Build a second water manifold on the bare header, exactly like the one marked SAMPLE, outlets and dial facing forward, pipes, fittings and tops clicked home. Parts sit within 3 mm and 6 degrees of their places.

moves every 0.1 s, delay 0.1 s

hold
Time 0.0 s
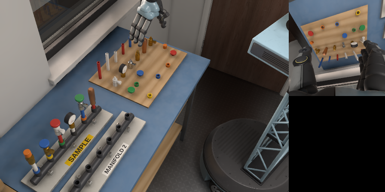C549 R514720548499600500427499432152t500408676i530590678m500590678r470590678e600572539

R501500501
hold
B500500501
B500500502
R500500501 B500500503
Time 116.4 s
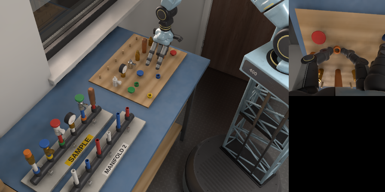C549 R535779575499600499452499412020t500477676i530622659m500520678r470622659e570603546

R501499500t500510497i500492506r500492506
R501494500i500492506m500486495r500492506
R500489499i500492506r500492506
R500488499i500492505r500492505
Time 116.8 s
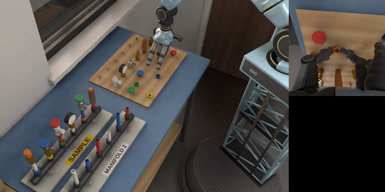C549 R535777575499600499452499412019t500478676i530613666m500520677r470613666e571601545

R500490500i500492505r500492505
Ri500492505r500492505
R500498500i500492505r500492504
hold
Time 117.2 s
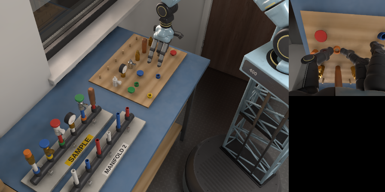C549 R535774575499600499452499412019t500478676i530604672m500520677r470604672e572599544

hold
R499491497r500495502
R497482492500501500500
R493477482500503500500
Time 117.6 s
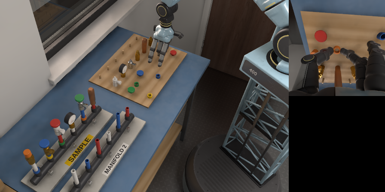C549 R535771574499600499452499412019t500478676i530599675m500520677r470597675e573596542

R489476472500505500500
R484479462500506500500
R481482455500508499500
R480485451500508499500
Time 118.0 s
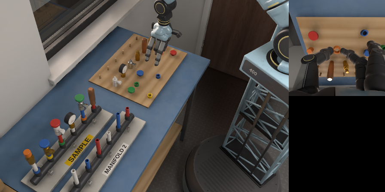C549 R529762560499600499445498416019t500478676i530599675m500520677r470595676e569587529

R479486451500508500500
R480487451500508500500
R479487451500508499500
R479488450500508499500e486490455
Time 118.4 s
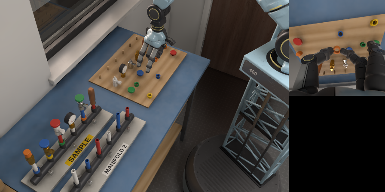C549 R521756538499600499435499424018t500478676i530599675m500520677r470595676e563581511

R479487450500508500500e489491455
R480487451500508500500
R480487451500508499500
R479487451500508499500
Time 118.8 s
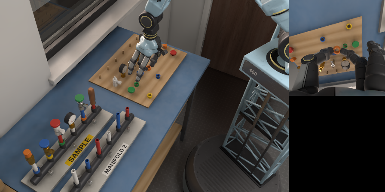C549 R512750517500600500426499433018t500478676i530599675m500520677r470595676e560577491

R479487450500508500500
R480487450500509500500
R480487451500508500500
R479488451500508500500
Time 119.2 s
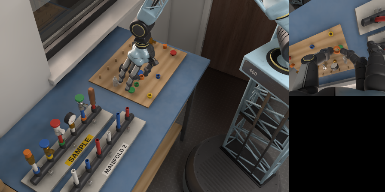C549 R503744495500600500418500443018t500478676i530599675m500520677r470595676e559575474

R479487451500508500500
R480487450500508499500
R479487451500508500500
R479488451500508500500
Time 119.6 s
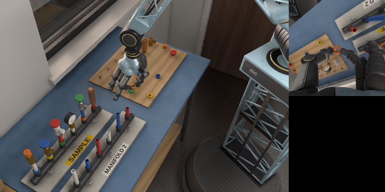C549 R495739473501600500411501454018t500478676i530599675m500520677r470595676e560574457

R480488453500508500500
R482489456500507500500
R484491460500507500500e502505471
R486495466500506500500e500506475
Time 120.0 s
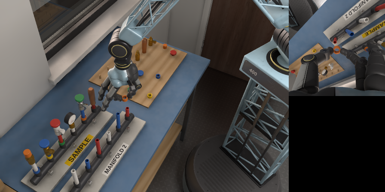C549 R486734453501600500406501465018t500478676i530599675m500520677r470595676e561576444

R488500472500504500500e497507482
R491505482499503500500e495508488
R495509489e495508493
R498507495e496505498
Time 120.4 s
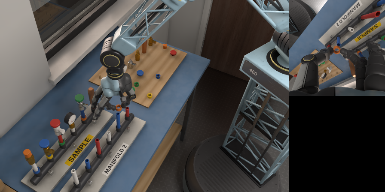C549 R482734442501600500404501471018t500478676i530599675m500520677r470595676e559580437

Re499501500
hold
hold
R501503500500501500500
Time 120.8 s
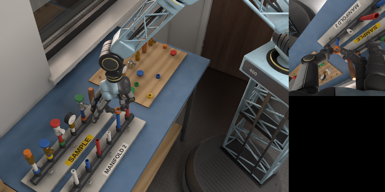C549 R482736441501600499404501471018t500478676i530599675m500520677r470595676e559580437

R500507501
R500507501
R500506500
R501506500
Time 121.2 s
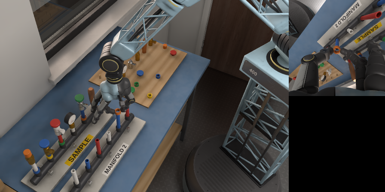C549 R482738441501600499404501472018t500478676i530599675m500520677r470595676e557582437

R500508500
R500513500
R500519500
R500527500
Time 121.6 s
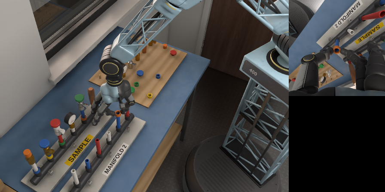C549 R482743441501600499404501472018t500478676i530599675m500520678r470595676e554585437

R500533500
R500533500t500510496m500487496
R500529500
R500522500500500500500
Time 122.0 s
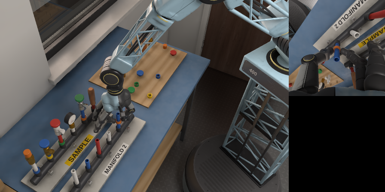C549 R482757441502600499404501472019t500478676i530599675m500520678r470595676e547594437

R500516500
R501509500
hold
hold
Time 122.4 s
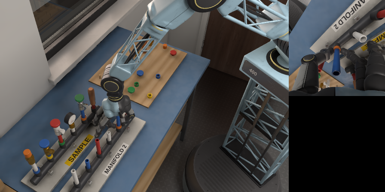C549 R482763441502600500404501472018t500479675i530599675m500521678r470595676e545597437

R500501500
hold
hold
Rt500504499m500492498
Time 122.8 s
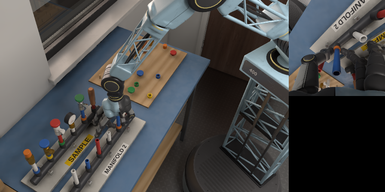C549 R482763441501600499404501472018t500479675i530599675m500521678r470595676e545597437

Rt500499500m500499500
Rm500501500
hold
Rt500500499m500501500
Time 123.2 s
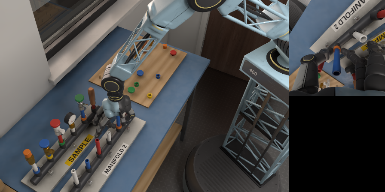C549 R482763441502600499404501472022t500477675i530599675m500522678r470595676e545597437

Rt500499500m500501500
Rt500495500i500502499m500505500r500502499
Rt500490500i500513492m500509499r500515492
Rt500492500i500519488m500507499r500517491
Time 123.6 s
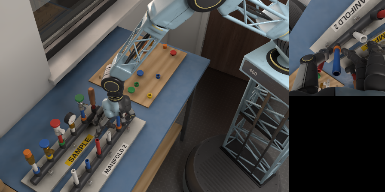C549 R482763441502600499404501472030t500473675i530602673m500526678r470598674e545597437

Ri500518487m500504500r500516490
Ri500511491r500515489
Ri500505496r500513490
Ri500510491m500499500r500509493
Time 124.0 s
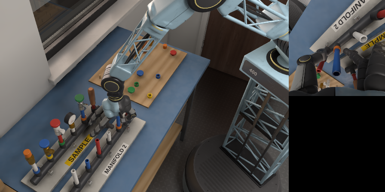C549 R482763441502600499404501472039t500468675i530616664m500531678r470619661e545597437

Rt500500501i500509492r500505496
Ri500505496r500503498
Ri500505496
R500495500
